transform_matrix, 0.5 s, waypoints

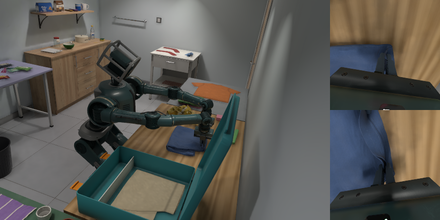R 639 -45 813, 5 21 -98, 100 -1 5, 6. L 627 95 812, 5 0 -100, 97 -25 5, 6. Base. Camera 693 -1321 1646, -21 87 -45, 96 28 9
right matrix: -0.004 0.999 0.047 0.639 0.977 -0.006 0.214 -0.045 0.215 0.047 -0.976 0.813; gripper: 0.006
left matrix: 0.245 0.968 0.054 0.627 0.969 -0.245 -0.002 0.095 0.012 0.053 -0.999 0.812; gripper: 0.006
base: 0.000 0.000 0.000

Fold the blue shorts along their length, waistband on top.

right matrix: -0.002 0.999 0.035 0.640 0.977 -0.006 0.214 -0.045 0.214 0.035 -0.976 0.804
left matrix: 0.247 0.968 0.045 0.627 0.969 -0.247 -0.002 0.096 0.009 0.044 -0.999 0.803; gripper: 0.000
